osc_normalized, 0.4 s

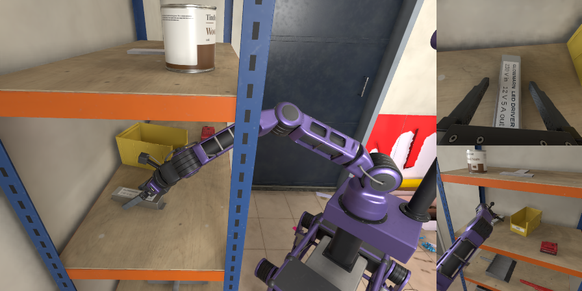R 620 -524 20, 38 -64 -66, -86 -52 1, 80. Camera 827 41 518, -63 -61 -49, -71 71 3

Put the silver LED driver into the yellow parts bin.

[0.000, 0.000, 0.000, -0.002, 0.007, 0.000, 0.49]
